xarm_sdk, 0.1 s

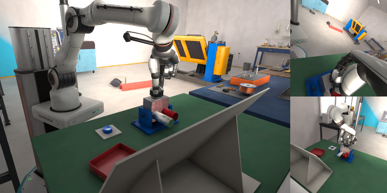R 622 44 164, 0 0 -100, -34 94 1, 48, tips 21 31 177, 34 100 178, 8 100 178, -15 61 79, -31 59 73. Camera 927 -580 381, -47 81 -34, 86 51 3
arm.set_servo_cartesian([621.7, 43.7, 164.1, 179.7, 0.0, -160.1])
arm.set_gripper_position(297)
arm.move_thumb(21.1, 31.3, 176.5)
arm.move_index(33.7, 100.2, 178.3)
arm.move_middle(8.1, 100.1, 178.3)
arm.move_ring(-14.7, 60.5, 79.3)
arm.move_little(-31.1, 59.5, 72.6)

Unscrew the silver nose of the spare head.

arm.set_servo_cartesian([621.8, 43.9, 168.6, 179.8, 0.1, -160.1])
arm.set_gripper_position(301)
arm.move_thumb(21.1, 30.2, 176.5)
arm.move_index(33.7, 101.2, 178.3)
arm.move_middle(8.1, 101.1, 178.4)
arm.move_ring(-14.6, 60.7, 79.0)
arm.move_little(-31.1, 59.9, 73.1)
